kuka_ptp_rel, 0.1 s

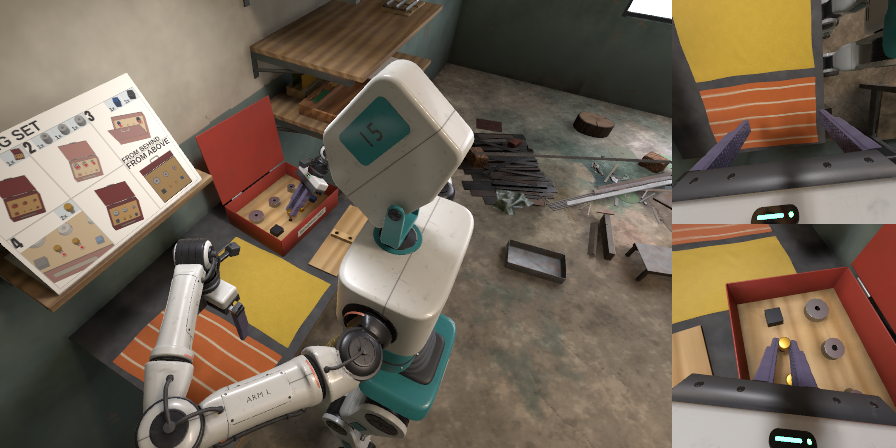R joints 91 67 -109 96 -64 42 -46, 527 -262 73, 30 52 -80, 87 -50 0, 20. L joints 111 58 -97 117 -75 95 -31, 390 249 212, 0 0 -100, -100 0 0, 128. Torso joints 369. Base. Camera -41 510 1039, 30 -60 -74, -88 -47 3

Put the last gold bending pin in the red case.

R: PTP_REL {A1 -0.14, A2 -0.04, A3 -0.01, A4 -0.05, A5 0.01, A6 -0.12, A7 -0.09}
R: GRIP(0.0)
